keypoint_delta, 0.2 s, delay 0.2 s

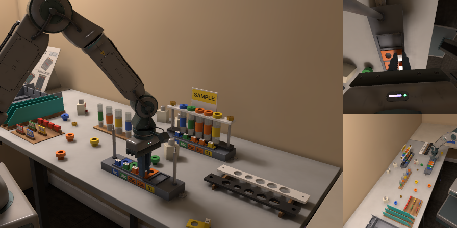R -77 526 938, -1 100 0, -63 0 -78, 11. Base. Camera 582, 1 33 94, 100 -2 0

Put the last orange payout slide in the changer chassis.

R500504500497501497503501504
